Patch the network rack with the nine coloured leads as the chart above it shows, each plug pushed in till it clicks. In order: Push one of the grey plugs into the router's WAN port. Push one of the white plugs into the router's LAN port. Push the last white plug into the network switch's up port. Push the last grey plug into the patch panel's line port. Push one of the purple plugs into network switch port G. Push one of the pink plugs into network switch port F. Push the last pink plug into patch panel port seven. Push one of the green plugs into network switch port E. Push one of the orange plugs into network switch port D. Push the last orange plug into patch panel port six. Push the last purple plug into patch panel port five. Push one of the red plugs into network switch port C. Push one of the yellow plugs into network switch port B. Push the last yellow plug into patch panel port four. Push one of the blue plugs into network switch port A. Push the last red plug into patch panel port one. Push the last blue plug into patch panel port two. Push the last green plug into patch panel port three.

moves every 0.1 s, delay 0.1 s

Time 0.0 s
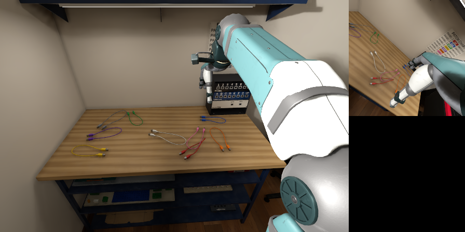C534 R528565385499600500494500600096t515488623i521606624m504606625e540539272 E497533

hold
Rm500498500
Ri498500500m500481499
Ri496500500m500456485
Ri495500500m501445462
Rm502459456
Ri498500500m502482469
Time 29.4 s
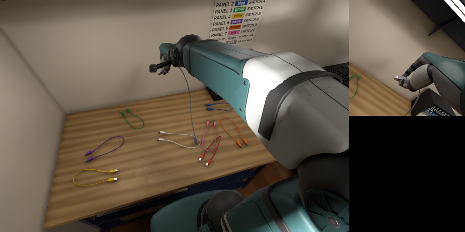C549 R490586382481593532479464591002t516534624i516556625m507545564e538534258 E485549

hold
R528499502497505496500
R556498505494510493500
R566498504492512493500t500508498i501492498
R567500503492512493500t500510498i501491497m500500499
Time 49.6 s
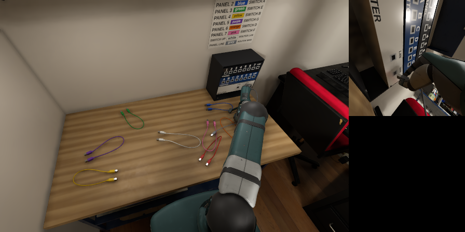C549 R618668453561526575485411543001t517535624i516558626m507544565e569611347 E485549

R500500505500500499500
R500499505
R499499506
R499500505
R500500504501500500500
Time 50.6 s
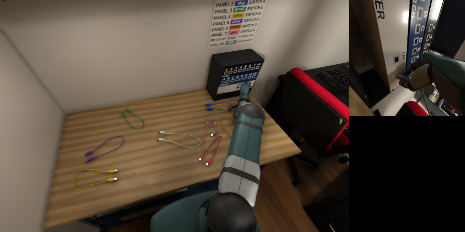C549 R618667458560525576483411543001t516535624i516558625m507544565e568615347 E485549

R503498502t501508498i501493498
R502500501t501509497i501492498m500501499
R500502500t501511497i501491498
R499503500t502512496i502489497m500501498
R499504501499500500500
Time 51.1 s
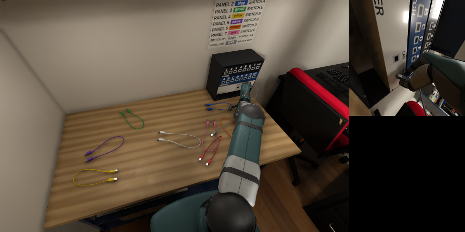C549 R618667459561525576484411543001t516535624i516557626m507545564e568615347 E485549

R499505501498500501500t501509497i501491497
R499506500498500501500t502510497i501490496
R499507500498500501500t502510497i502488496
R499507501497500501500t502511496i502486495
R498508501t502512496i503485495
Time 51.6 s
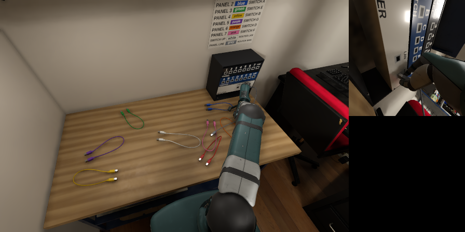C549 R618668459560528575485412545000t516537624i516559626m507545563e568615348 E485549

R498508502498500501500
R498508502
R500501501500500500500t501511497
hold
hold
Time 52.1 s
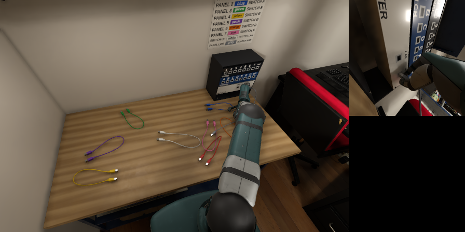C549 R618669458560529575485412546000t517537624i516560626m507545563e568614348 E485549

hold
hold
hold
R499502499
R500502497
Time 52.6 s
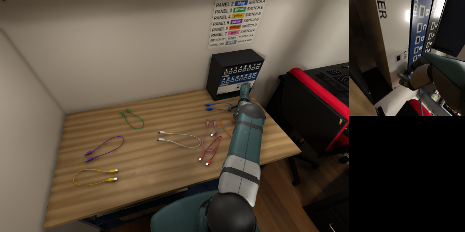C549 R618669458560529575485412546000t516537624i516559626m507545563e568614348 E485549

R500501494501500499500
R500498492502501498500
R499497493502500498500t501508497i501489496
R499498496502500499500t500505498i500492497
Rm499499501
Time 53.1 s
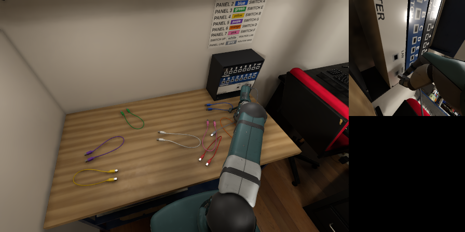C549 R618668455561526575484412544000t516536624i517559626m507545563e569613347 E485549

R500500499501500499500t501506498i500493498
Rm500499502
R498501501t501508498i501492498m500500501
Rt501507498
Rt500506498i501493498
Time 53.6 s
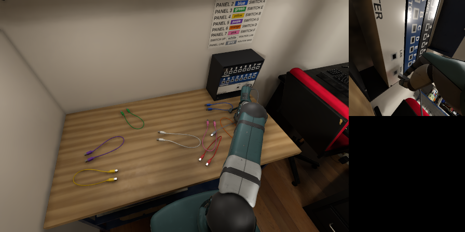C549 R618668454561525575484411543001t516536624i516558626m507544564e569613347 E485549

hold
Rt499505499i501491498
hold
Rt500505499
Rt501507498i501492497
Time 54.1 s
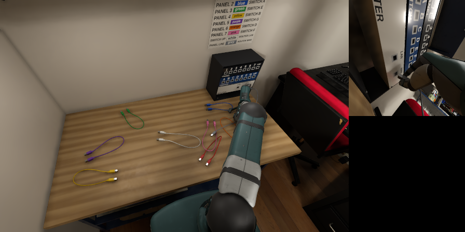C549 R618668455561525575484411543001t515534624i516557626m506544564e569612347 E485549

Ri501494497
Rt501509497i501492497
Rt501508498i501493498
Rt501507498
R497500502t502509498i502490497
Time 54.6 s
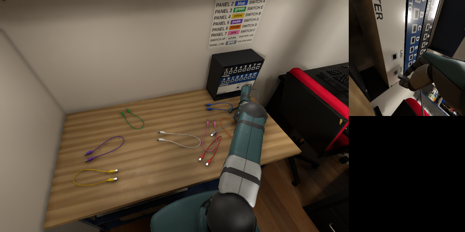C549 R618668454561526575484411543001t515535624i516558626m506544565e569612347 E485549

R498501503500500500500t500505498i501492497
R499501504
R499501505500500499500t500506498
R499501504i501494498
R500500504501500500500
